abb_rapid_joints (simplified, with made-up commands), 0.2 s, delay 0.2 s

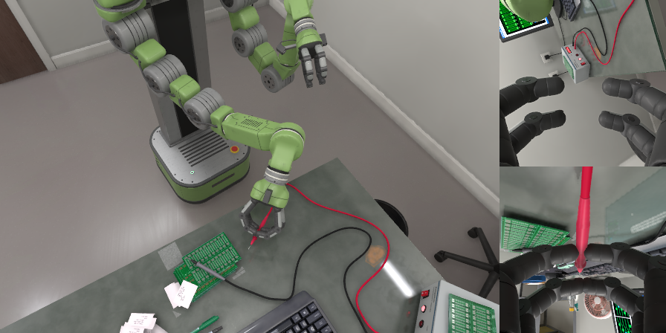R joints -14 53 17 44 -5 -115 9, 761 -205 72, 39 -61 -69, 85 53 1, 4, tips 18 -11 131, 18 9 131, -18 6 130, -18 -6 130. L joints 8 21 33 125 150 148 103, 551 143 250, 84 -35 -41, -25 41 -88, 32, tips 18 24 131, 18 -24 131, -18 -24 131, -18 24 131. Torso joints 452. Camera 991 -416 865, -44 33 -84, 58 82 3
T_ROB_R: MoveAbsJ [-14.0,53.3,17.0,44.2,-4.8,-115.5,9.0], v10, fine, tool0;
T_ROB_R: g_MoveTo 3.9;
T_ROB_R: Set_thumb [18.4,-10.6,130.7];
T_ROB_R: Set_index [18.4,9.3,130.5];
T_ROB_R: Set_middle [-18.4,5.7,129.7];
T_ROB_R: Set_ring [-18.4,-5.8,129.8];
T_ROB_L: MoveAbsJ [7.5,20.7,32.8,125.2,149.7,148.2,102.7], v10, fine, tool0;
T_ROB_L: g_MoveTo 32.4;
T_ROB_L: Set_thumb [18.4,24.2,130.8];
T_ROB_L: Set_index [18.4,-24.2,130.5];
T_ROB_L: Set_middle [-18.4,-24.1,130.7];
T_ROB_L: Set_ring [-18.4,24.1,130.7];
Set_torso [451.6];

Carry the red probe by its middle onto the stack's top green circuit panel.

T_ROB_R: MoveAbsJ [-8.5,64.6,8.1,33.3,-6.1,-123.7,31.8], v300, fine, tool0;
T_ROB_R: g_MoveTo 0.0;
T_ROB_R: Set_thumb [18.4,-0.9,124.6];
T_ROB_R: Set_index [18.4,-5.8,121.3];
T_ROB_R: Set_middle [-18.4,-8.2,120.7];
T_ROB_R: Set_ring [-18.4,8.2,120.8];
T_ROB_L: MoveAbsJ [7.5,19.8,34.5,124.2,150.1,147.7,103.0], v40, fine, tool0;
T_ROB_L: Set_thumb [18.4,25.0,130.9];
T_ROB_L: Set_index [18.4,-24.3,130.4];
T_ROB_L: Set_middle [-18.4,-23.9,130.4];
T_ROB_L: Set_ring [-18.4,23.9,130.4];
Set_torso [450.5];
